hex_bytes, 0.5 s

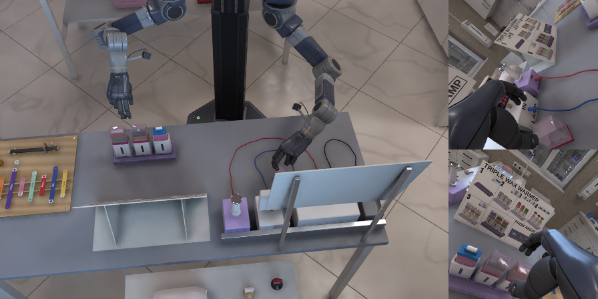R -356 1263 1025, 7 99 -15, -6 -15 -99, 57, tips 15 11 124, 24 83 126, 6 83 126, -10 41 66, -21 40 58. L 207 1385 867, -16 95 -26, 79 28 54, 63, tips 15 -8 125, 24 -86 125, 7 -86 125, -10 -40 66, -21 -39 60. Base. Camera 1520, -1 83 56, 100 1 0

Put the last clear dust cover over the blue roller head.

70B6A06F05F787990C6738008008008008008008008008008008008007FC7F28077FC80F93B8167EC90E57C800800800800800800800800800800800800800800800800800800
